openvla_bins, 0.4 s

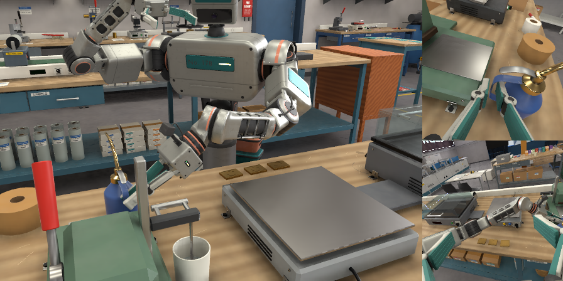R -109 -373 1134, 63 58 -52, -75 27 -60, 144. L -186 134 825, -74 66 -14, -45 -33 83, 15. Camera 506, 0 -93 -37

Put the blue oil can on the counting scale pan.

128 128 128 128 128 128 255 122 133 127 128 127 128 26
